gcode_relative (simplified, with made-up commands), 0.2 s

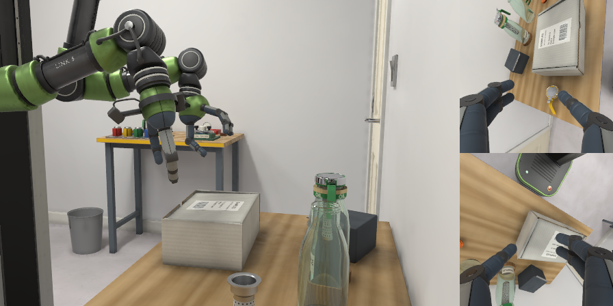R 414 -152 210, 1 34 -94, -55 79 28, 61, tips 0 -40 145, 12 39 147, -12 38 146. L 398 193 211, 63 -38 -67, -74 -6 -67, 69, tips 0 44 146, 12 -43 147, -12 -43 147. Base. Camera 736 -912 362, -26 95 -16, 97 26 0

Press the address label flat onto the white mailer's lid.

M2
